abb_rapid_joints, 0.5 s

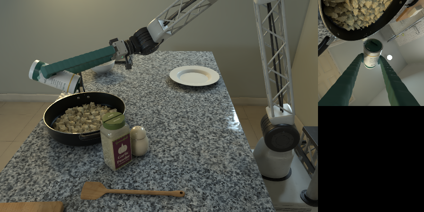R joints 8 12 117 121 45 -101, 1029 109 201, 86 48 -18, -30 74 60, 75. Torso joints 172. Camera 577 1019 608, 4 -86 -51, -100 -4 0
MoveAbsJ [8.2,12.4,117.3,121.4,44.5,-100.7], vmax, fine, tool0;
g_MoveTo 75.2;
Set_torso [172.4];

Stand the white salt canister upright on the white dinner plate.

MoveAbsJ [8.7,11.6,115.9,116.3,41.6,-81.6], vmax, fine, tool0;
g_MoveTo 60.4;
